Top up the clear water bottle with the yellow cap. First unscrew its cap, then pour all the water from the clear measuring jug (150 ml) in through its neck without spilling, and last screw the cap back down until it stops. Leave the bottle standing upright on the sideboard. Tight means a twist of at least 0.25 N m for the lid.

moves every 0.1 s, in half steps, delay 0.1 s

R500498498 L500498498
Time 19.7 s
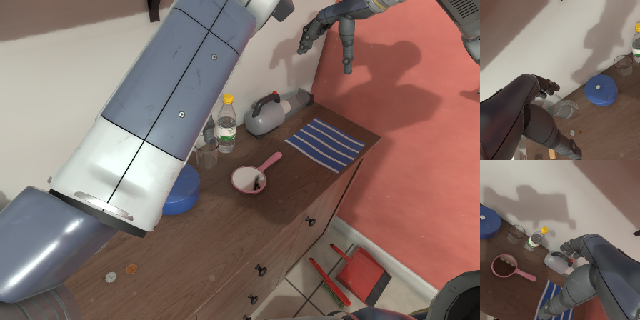C545 R551566397500600500431500572096t515488623i521606624m504606625r487607622l472604602e638550396 L483567339500600500569500428096t515512623i521394624m504394625r487393622l472396602e467546255

Rm500498500
Ri498500500m500481499r500489501l500498501
R503500496i496500500m500456485r500458494l502476507 L503500496
Ri495500500m502446462r502437467l506446496
Rm502461457r503451448l507440468
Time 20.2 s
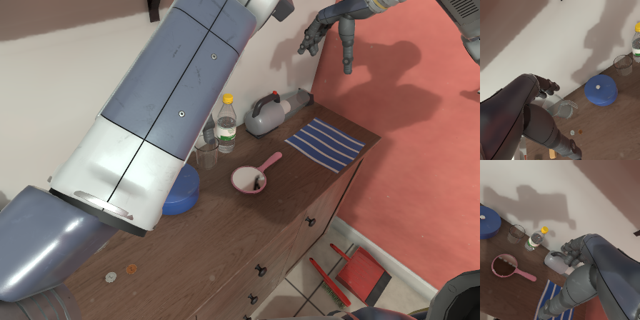C545 R551567397500600500431500572080t515488623i517606624m504560608r488560612l474575609e638550396 L483568339500600500569500428096t515512623i521394624m504394625r487393622l472396602e467546255

Ri498500500m502484470r502479458l505463455
Rl501490466
Rm500499494
Rt500501500i500499500m500500496r500501495l500501494 Lt500499500i500501500m500501500r500501500
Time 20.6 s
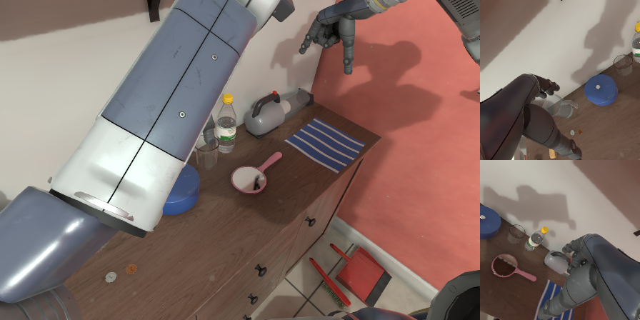C545 R551567397500600500431500572072t515488623i515605624m506544577r490539570l478538563e638550396 L483568339500600500569500428096t515512623i521394624m504394625r487393622l472396602e467546255

R500502502500502502500t500509501i500491501 L500502498502500498500t500496501i500502501r500505500l500503502
R497506505499504506500t500514501i500488501l501501498 L500510498505500495500t500482504i500510503m500507501r500504500
R492514511496506509500t500515501i500485501 L501522496510500490500t500498501i500503501m500504500
R486522520495510515500t500513500i500486500 L501534494515500485500
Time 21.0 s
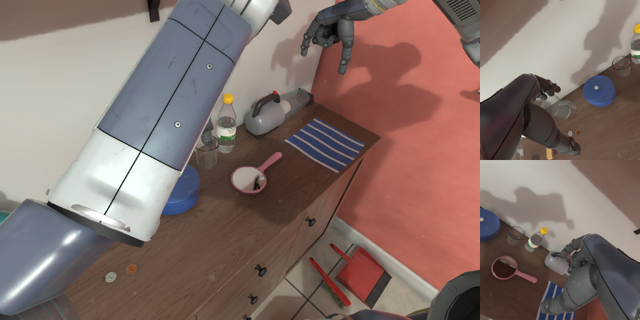C545 R550568398496600498433499574051t515501624i515592625m506544575r490540566l479539560e638553396 L483570339504600504569500428087t515502626i521401626m504399626r488397622l472398604e467550253

R480530527492514521500t500505500i500495500 L501546494520498482500i500497499
R477536532491516527500t500517499i500484499m500500498r500500498l500500498 L501556494525498476500
R476540536490518529500t500504500i500496500m500500499r500499500l499500500 L502560492525498474500e514598442
R475542536490518529500t501515499i501485499m500500498r500500498l500500499 L500560492525498474500e524596440
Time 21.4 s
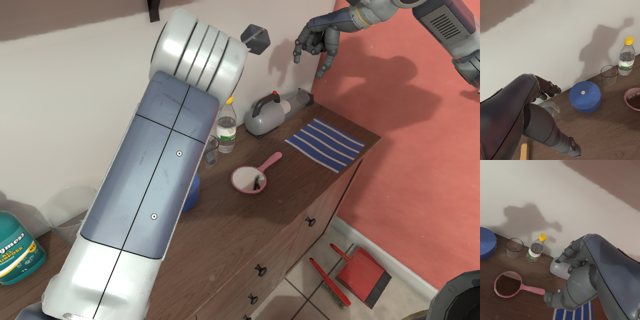C545 R544576406477597492443493582030t515516624i515577625m506544573r490540565l478539559e640566395 L484582339521595521570501429093t515508624i521401626m504398625r488397622l472399604e468569243

R475542536490518529500t500496500i500505500m500500501r500500501l500500501 L502560492527500475500
R476542536490518529500l501500501e505564483 L502562492527500475500
R476542536490520529500e504562480 L501562494525498474500
R475542536490520529500e498568477 L503562495526498473500
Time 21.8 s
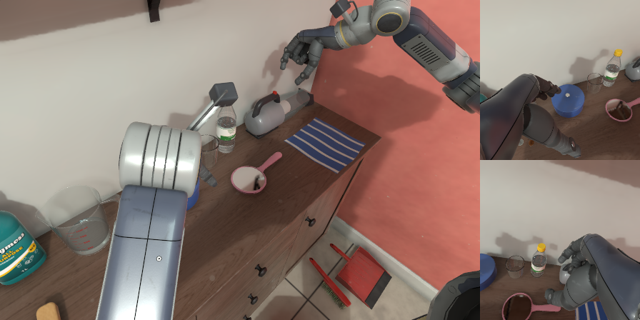C545 R537586414456589489457490590035t515513624i515581625m506544574r490540566l479539560e642580391 L484596339538583540571501429094t515508624i521401626m504398625r488397622l472399604e479593231

R475544536490518529500e493566474 L503562495526498473500
R475544536490518529500e489562473 L501562494525498474500
R475544536490520529500 L501564494527498475500
R473544535490518529500 L503564495527498475500
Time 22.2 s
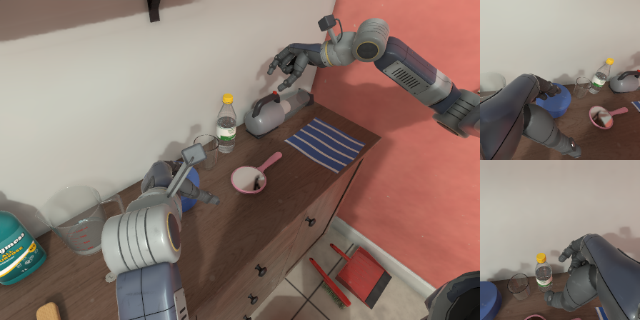C545 R530595423436576490473490596036t515512624i515582625m506544574r490540566l479539560e640595385 L485609339553564556572501431094t515508624i521401626m504398625r488397622l472399604e500613224

R473542535490518529500 L503564495525498474500
R475542536490520529500 L503564495525498474500
R475544536490520529500 L503564496525500474500e580538518
R473544533490518529500 L503564496525500474500e570530526
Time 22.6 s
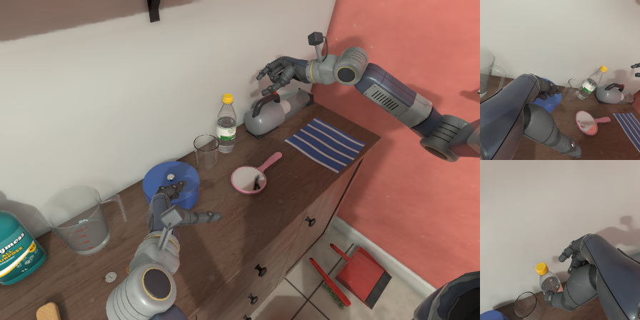C545 R523605431420560495489494599036t515512624i515582625m506544574r490540566l479539560e634607378 L486623338563539568573501432094t515508624i521401626m504398625r488397622l472399604e521625227

R476540530491518527500 L503566496525498474500e564528535
R478534526493516523500 L505564497525498476500
R484524519495512517500 L505558495523500478500
R491516513496508511500 L505552495520500480500
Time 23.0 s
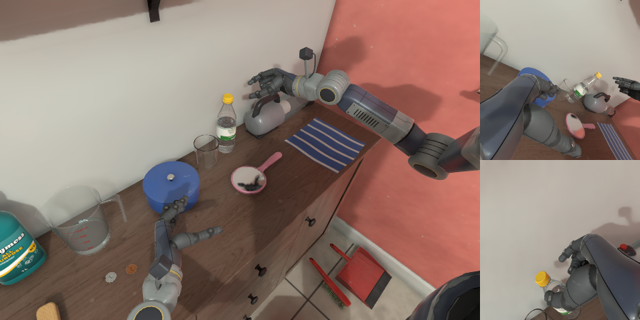C545 R517613438410544501501500600036t515512624i515582625m506544574r490540566l479539560e628614372 L487637338567510574574500433094t515508624i521401626m504398625r488397622l472399604e533630235

R497508505499504506500 L505540497515500485500
L502526498510500490500
L500512498505500495500
L501504496
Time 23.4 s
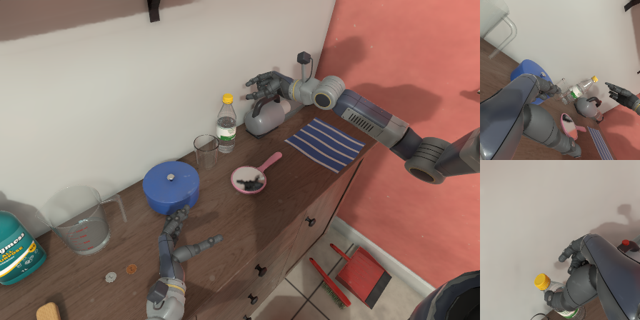C545 R517613438410543502502500600036t515512624i515582625m506544574r490540566l479539560e627615371 L487642338567500574574500433094t515508624i521401626m504398625r488397622l472399604e534631238

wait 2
L502498498
hold
L502498498
L505496497
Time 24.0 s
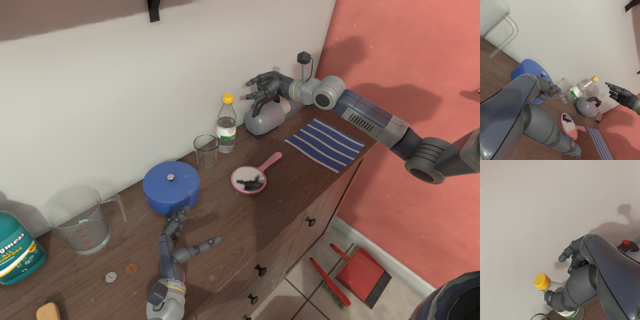C545 R517613438410543502502500600036t515512624i515582625m506544574r490540566l479539560e627615371 L487642338567500574574500433094t515508624i521401626m504398625r488397622l472399604e534631238

R503496496
hold
hold
R498500498t500502500i500499500
R492506498t500504500i500497500
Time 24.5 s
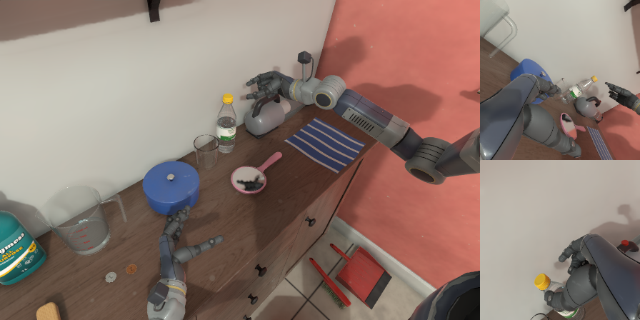C545 R517613438410543502502500600036t515512624i515581625m506544574r490540566l479539560e627615371 L488642338567500574574500433094t515508624i521401626m504398625r488397622l472399604e535631239

R486512499t501515499i501486499m500500498r500500498l500500498
R473520501t500502500i500497500m500499500r500501500l500500499
R463526503t501513498i501487498m500500499r500500499l500500499
R459524502t499496501i499504501m500500501r500500501l500500501e467494510
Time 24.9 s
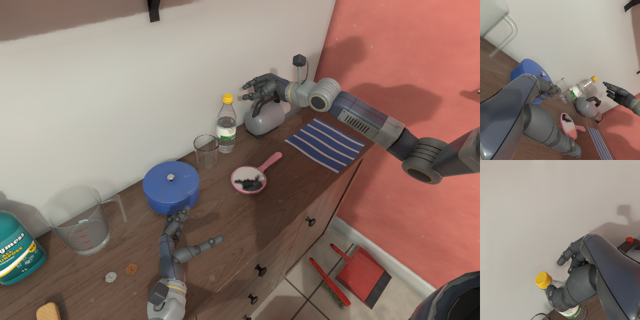C545 R512617439410543502502500600023t516520624i516574625m506543573r490540565l479539558e622615371 L488642338567500574574500433094t515508624i521401626m504398625r488397622l472399604e535631239

R459518500i499504501e467494510
R464512499e468494508
R470506498
R480502500
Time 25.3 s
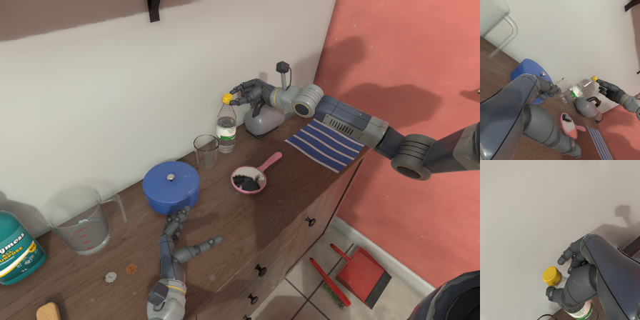C545 R503621439410543502502500600027t515518625i515576626m506544574r490540566l478539559e616614373 L487642338567500574574500433094t515508624i521401626m504398625r488397622l472399604e535631239

R488502500
R494500499
hold
hold
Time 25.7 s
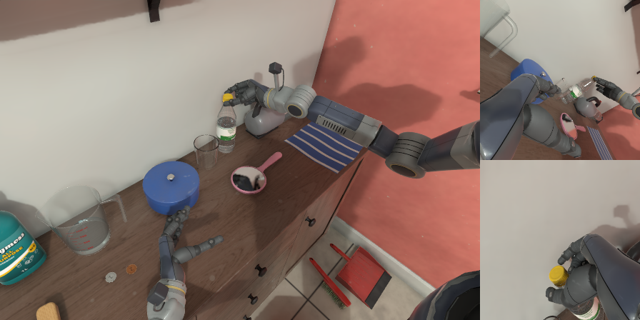C545 R501621439410543502502500600027t515517625i515576626m506544574r490540566l478539559e614614373 L487642338567500574574500433094t515508624i521401626m504398625r488397622l472399604e535631239

Rt500507500i500495500
R504498499
Rt500507500i500494500
Rt500506500i500494500
Rt500506500i500494500
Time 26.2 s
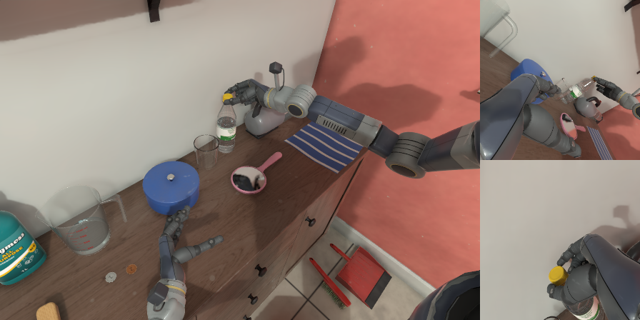C545 R501621439410543502502500600018t515524625i515570626m506544574r490540566l478539559e614614373 L487642338567500574574500433094t515508624i521401626m504398625r488397622l472399604e535631239

Rt500506500i500494500
Rt501508498i501493498
Rt502520493i503480493m500500497r500500497l501500498
Rt503531487i505470487
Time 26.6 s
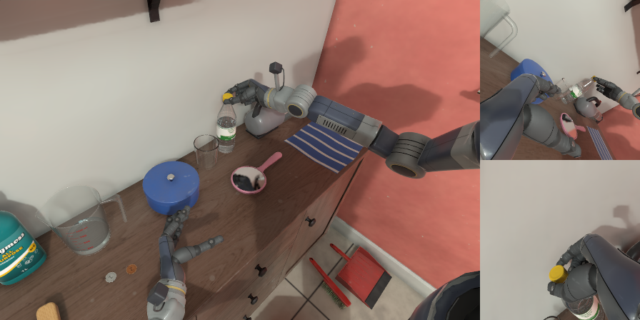C545 R501621439410543502502500600013t515527625i515567626m506544574r490540566l478539559e614614373 L487642338567500574574500433094t515508624i521401626m504398625r488397622l472399604e535631239

Rt503534486i505468486m500500497r500500497l501500497
R502492498m500500497r500500497
R502484498m500500497r500500497l501500498
R502470498i505468486m500500497r500500497l500500498
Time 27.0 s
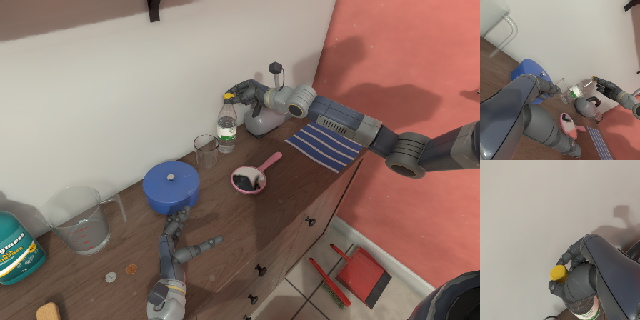C545 R501621439410543502502500600011t514529624i516566625m506544570r490540562l479539556e614614374 L487642338567500574574500433094t515508624i521401626m504398625r488397622l472399604e535631239

R502462498m500500497r500500497l500500498
R503466496
R503474496t509532486m500500497r500501497l500501498
R502486498
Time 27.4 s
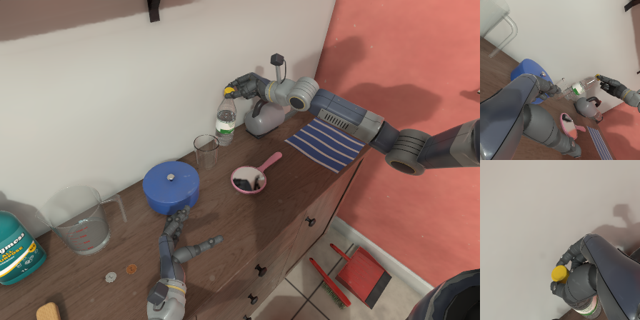C545 R501615439410543502502500600011t512529624i515566625m506544566r490540559l479539554e614612375 L487642338567500574574500433094t515508624i521401626m504398625r488397622l472399604e535631239

hold
Rm500501498r499501499l500501499
hold
hold
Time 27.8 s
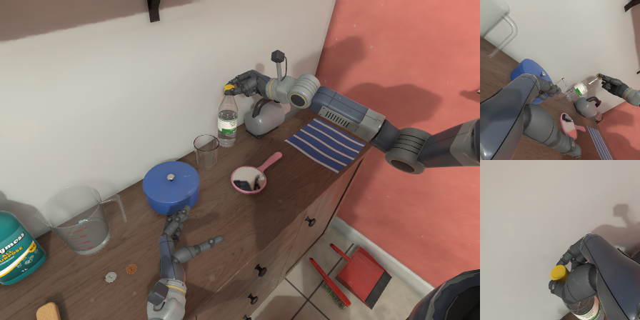C545 R501614440410543502502500600011t515529624i515566625m506544563r490541557l478541552e614612375 L487642338567500574574500433094t515508624i521401626m504398625r488397622l472399604e535631239

Rt505532487r500502499l500501499
hold
R503496495
R508496491
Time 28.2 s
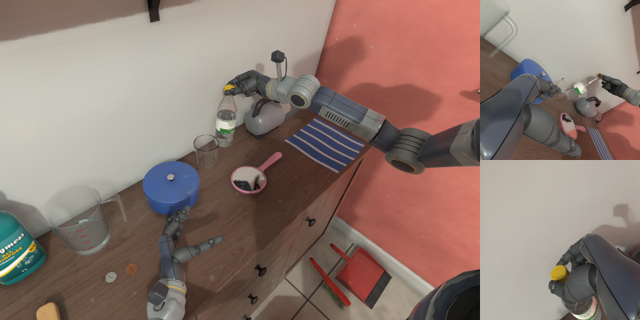C545 R501614439410543502502500600011t515529624i515566625m506545563r490543556l478542551e614612375 L487642338567500574574500433094t515508624i521401626m504398625r488397622l472399604e535631239

R515496485500502502500
R521496476e515514485
R527496469500502500500e520518480
R534498462e522524470
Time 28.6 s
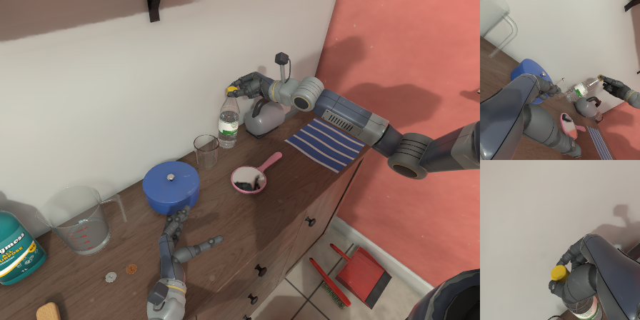C545 R505614436409542503503500600011t515529624i515566625m506545563r490543556l478542551e618616371 L487642338567500574574500433094t515508624i521401626m504398625r488397622l472399604e535631239

R538498453500502500500e522530460
R538496444500504500500e520532449
R534496433500504500500e516532442
R529498426500504500500e511534433
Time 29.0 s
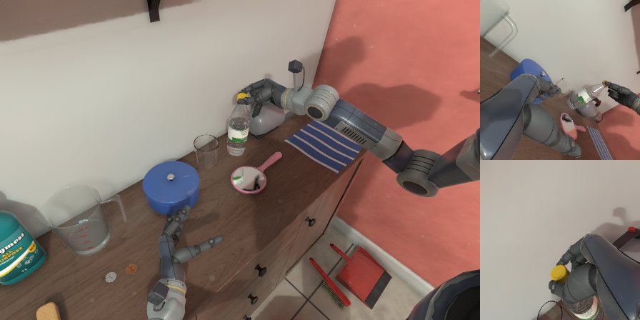C545 R513614425410542505506500600011t515529624i515566625m506545563r490543556l478542551e622623359 L487642338567500574574500433094t515508624i521401626m504398625r488397622l472399604e535631239

R522498421500504500500e504532427
R513498415500504500500e498528426
R503498413500504500500e493522431
R493498411500504500500e490518439
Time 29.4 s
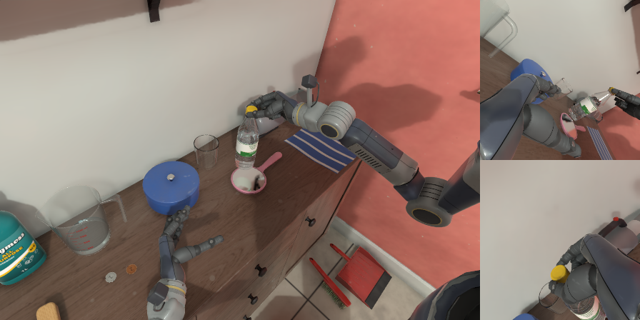C545 R517614408410542509510500600011t515529624i515566625m506545563r490543556l478542551e623630343 L487642338567500574574500433094t515508624i521401626m504398625r488397622l472399604e535631239

R483498409500504500500e489512451
R476500407500504500500e490506467
R474498407500504500500e491502486
R474498407500504500500e489500504
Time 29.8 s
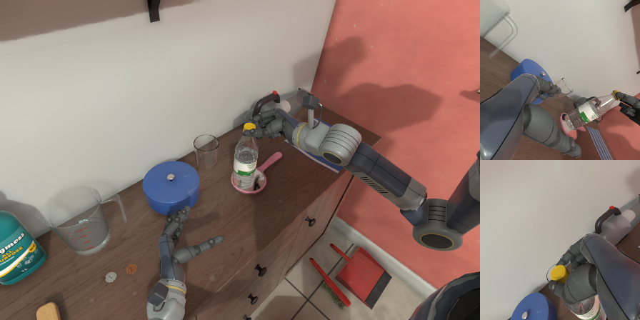C545 R513614388410543512513500599011t515529624i515566625m506545563r490543556l478542551e620631334 L487642338567500574574500433094t515508624i521401626m504398625r488397622l472399604e535631239

R473500411500504500500e484498519
R474500415500504500500e476496530
R477502422500504500500e471494535
R481504431500504500500e467492532
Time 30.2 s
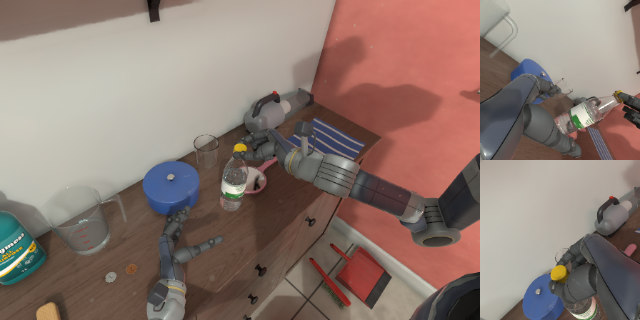C545 R507614369411543515517500599011t515529624i515566625m506545563r490543556l478542551e615631339 L487642338567500574574500433094t515508624i521401626m504398625r488397622l472399604e535631239

R483506440e467492524
R487508451500502500500e470494516
R491510462e477496512
R494512470
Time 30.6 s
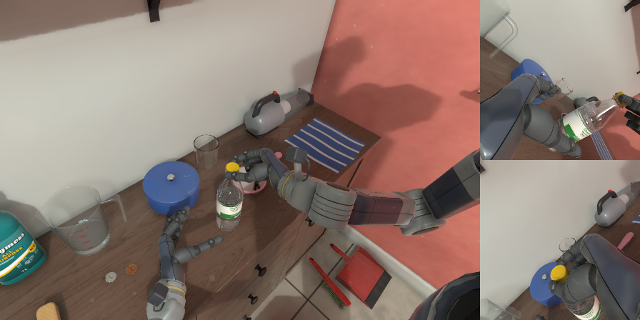C545 R503616356411543517519500598011t515529624i515566625m506545563r490543556l478542551e609629343 L487642338567500574574500433094t515508624i521401626m504398625r488397622l472399604e535631239

R498514481
R500512490
R501512496500500500500
R502510498
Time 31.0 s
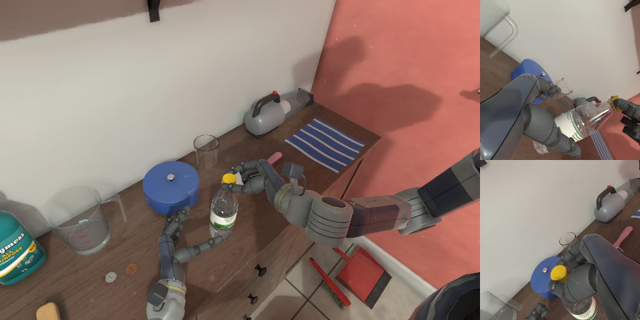C545 R502620353411543517519500598011t515529624i515566625m506545563r490543556l478542551e609629343 L487642338567500574574500433094t515508624i521401626m504398625r488397622l472399604e535631239

R504506499
R504502499
R502500498
hold
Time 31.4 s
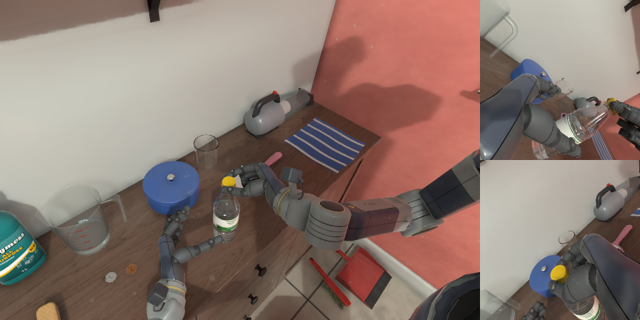C545 R502621353411543518519500598011t515529624i515566625m506545563r490543556l478542551e609630342 L487642338567500574574500433094t515508624i521401626m504398625r488397622l472399604e535631239

hold
hold
hold
R502500500t502525491i504475491 L504500501t500497500i500499499m500503500r500504500l500502501
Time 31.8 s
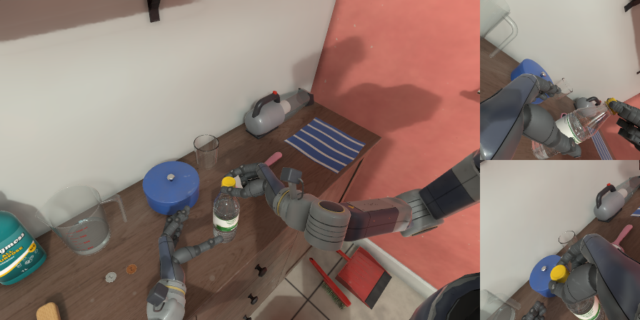C545 R502621353411543517519500598011t515529624i515566625m506545563r490543556l478542551e609630342 L487642338567500574574500433094t515508624i521401626m504398625r488397622l472399604e535631239

Rt501509498i502491498 L507502504i500500499
Rt500499500i500501500 L513502509i500499499l500502501
Rt500498500i500502500 L516504513t500499500
Rt500497500i500503500 L517504516i500496498
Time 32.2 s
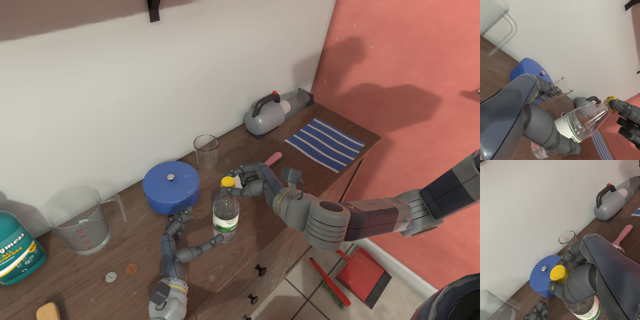C545 R502621353411543517519500598015t515527624i515568625m506545563r490543556l478542551e609630342 L489642339567500574574500433087t515505624i521405627m504401625r488401622l472401605e536631240

Rt500497500i500503500 L519506518i500496498
Rt500487500i500511500m500499505r500498504l501498504 L519506516t500497500i500493498m500501500l500498499
Rt500486499i500509500m500499506r500499503l500499503 L516504513t500493501i500495499m500502500
Rt500490500m500500506r500498506l501498505 L511502508t500501500i500497498m500501500l501500500
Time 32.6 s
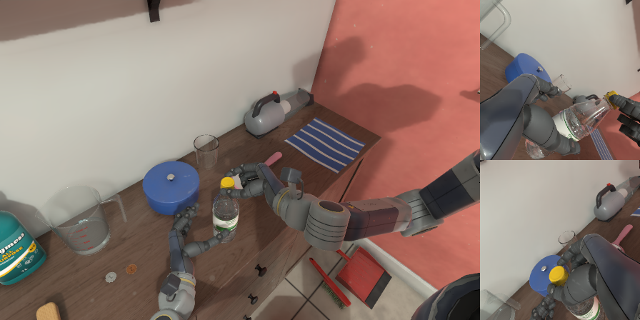C545 R502622353411543517519500598027t515518624i515576625m506544566r490542558l478541553e609630342 L492644343567500574574500433086t515503625i521403627m504402625r488401622l472400605e538631242

Rt500498500m500500506r500499504l500499503 L507502505m500499500l500501501
Rt500502500m500500505r500500504l500500503 Lt500503499i500499499m500499500
Rm500500504r500500502l500500503 Lt500502500i501500500
Rr500500502l501500502 L502498498t500501500i500501500
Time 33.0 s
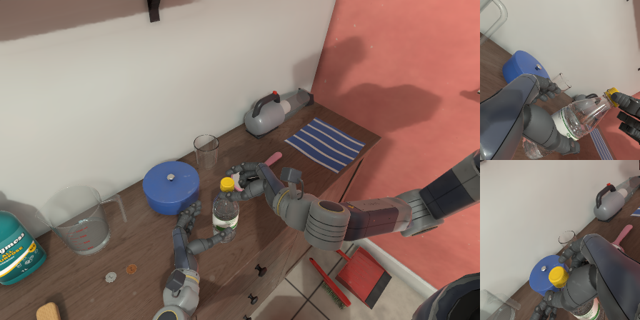C545 R502622353411543517519500598033t515513624i515579625m506544573r490541563l478540557e609630342 L493644344567500574574500433088t515504624i521401625m504402625r488401622l472402606e538631242

Rr500500502 Li500501500
Rt500503500i500498500r500499502l501500501 L504498501t500496500i500504500m500504500r500504500l500504502
Rt500505500i500495500 L509502506i500505500m500505500r500505500l500505502
Rt500502500i500498500 L516506513500498500500t500496500i500505500m500505500r500505500l500505502
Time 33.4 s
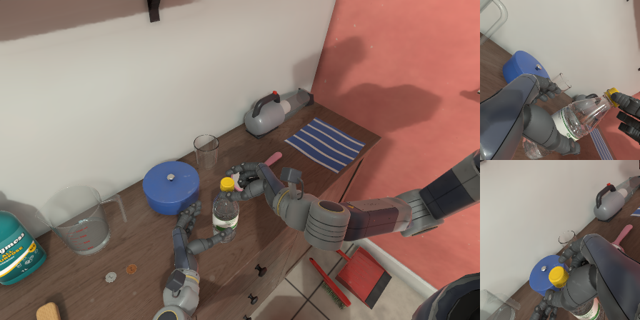C545 R502622353411543517519500598031t515515624i515578625m506544574r490540566l479539559e609630342 L494644345567500574574500433084t515503625i521404625m504404625r488404622l472405607e538631242

L528508524500494500500t500496500i500505500m500505500r500505500l500503501
L538508536500488500500t500496500i500505500m500505500r500505500l500508501e577502564
Ri500501500 L540502543502484500500t500496500i500505500m500505500r500505500e594492582
L541502539500482502500t500496500i500505500m500505500r500505500l500506500e591482575
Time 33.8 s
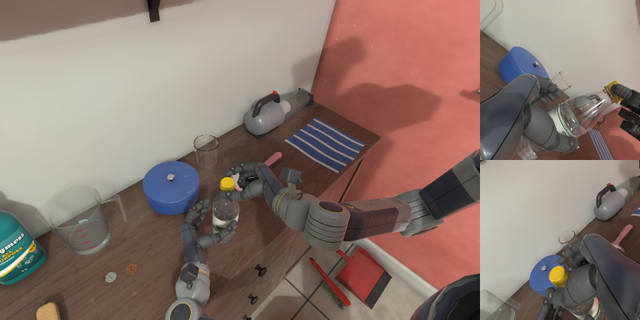C545 R502622353411543517519500598029t515517624i515577625m506544574r490540566l479539559e609630342 L499646351562499578578500438072t515497625i521411625m504410625r488410622l472413609e553631255

L525498529500474502500t500496500i500505500m500505500r500505500l500505500e584474562
L518498520500470500500t500496500i500505500m500505500r500505500l500506500
L510500510500470500500t500496500i500505500m500505500r500505500l500506500
R500502498 L503500505500472500500t500496500i500505500m500505500r500505500l500506500
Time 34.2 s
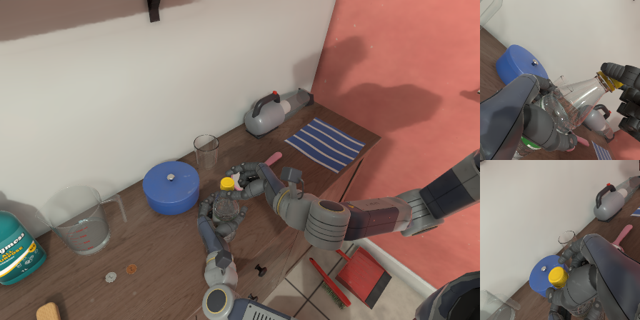C545 R502621353411543517519500598029t515517624i515577625m506544574r490540566l479539559e609629342 L504646358545500589589500455061t515493625i521417625m504417625r488416622l472421609e570625267

L502498502500478500500t500496500i500505500m500505500r500505500l500501500
L502500500500486500500t500496500i500505500m500505500r500505500
R500500498 L502500500500492500500t500501500i500505500m500505500r500505500
R498502498 Li500505500m500505500r500505500
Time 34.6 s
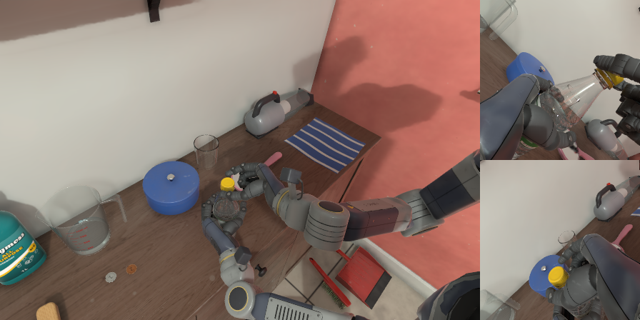C545 R502622353411543517519500598029t515517624i515577625m506544574r490540566l479539559e609629342 L503647359531500595595500469050t515489625i521425625m504424625r488424622l473422609e577621271

Li500505500m500505500r500505500
R500500498 Li500505500m500505500r500505500
R500500498 Li500505500m500505500r500505500
R500502498 Li501500500m500505500r500505500
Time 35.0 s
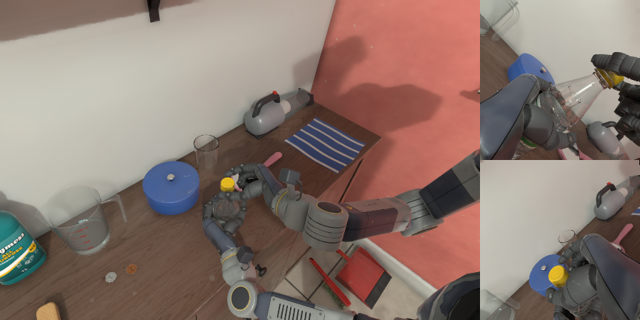C545 R501622353411543517519500598029t515517624i515577625m506544574r490540566l479539559e609629342 L503647359531500595595500469046t515491625i521430626m504430625r488429622l473422609e577620271

Li500499500m500505500r500505500
Lm500505500r500505500
Lm500505500r500505500
Lm500505500r500501500
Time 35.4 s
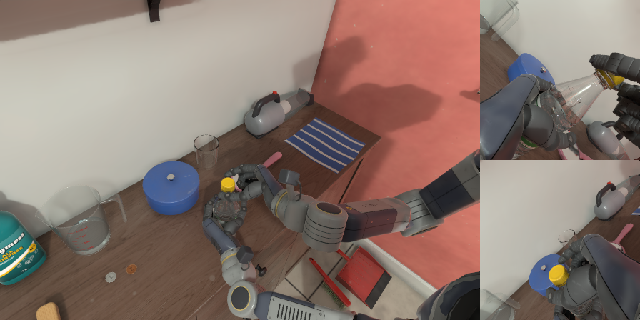C545 R501623353411543517519500598029t515517624i515577625m506544574r490540566l479539559e609629342 L503647359531500595595500469043t515491625i521429626m504437625r488435622l472422609e577620271

Lm500505500r500499500
Lm500505500
Lm500505500
L500500498t500495500i500502500m500501500r500501500l500501500
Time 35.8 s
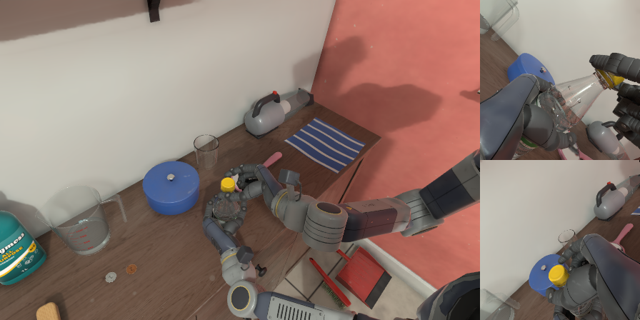C545 R501623353411543517519500598029t515517624i515577625m506544574r490540566l479539559e609629342 L503647359531500595595500469041t515491625i521429626m504442626r488434622l472422609e577620271

L500502498t500482498i500508498m500503498r500502499l500502500
Lt501470495i500514496m500506496r500504499
Lt502465492i499517495m500510495r500505498l500503500
L500502498t501470493r500506498l500504500
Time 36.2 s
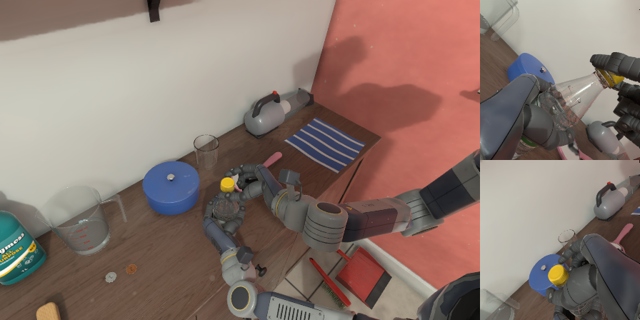C545 R501623353411543517519500598029t515517624i515577625m506544574r490540566l479539559e609629342 L503647359531500595595500469029t516482623i521434624m504443625r488436621l472423609e577621271

Ll500504500
Lt500475494m501509496l501504500
Rt500504500i500496500 Ll501504500
R496498499i500495500
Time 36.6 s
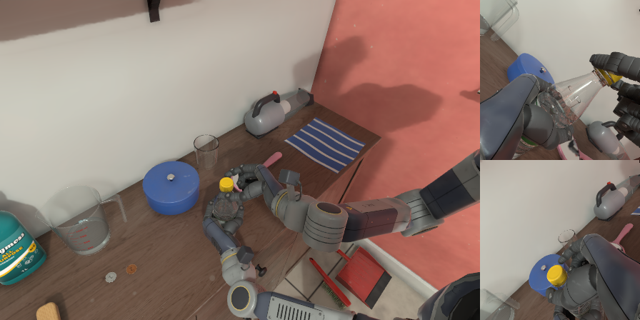C545 R501623353411543517519500598029t515517624i515577625m506544574r490540566l479539559e609629342 L503647359531500595595501469025t517479623i520435624m504444624r487437621l472425609e576621271

R492498498t500504500i500495500
R492500500t500503500i500495500
R494500501t500503500i500495500
R496498499t500503500i500495500
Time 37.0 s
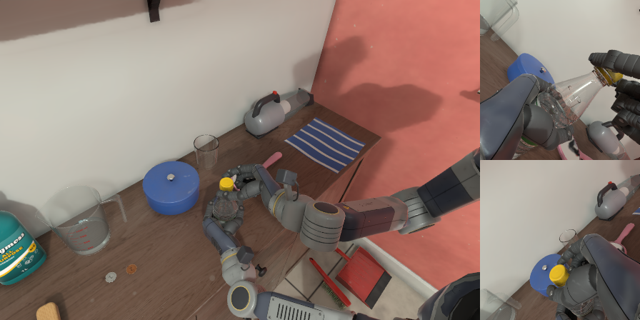C545 R500623353411543517519500598020t515522624i515570625m506544574r490540566l479539559e607629344 L503647359531500595595501469025t517480623i520435624m505444624r487437621l472426609e576621271

R498498498t500503500i500495500
R498498498t500504500i500495500 Lt498475494i500513497
R496500499i500495500
R494500501t499504500i500495500
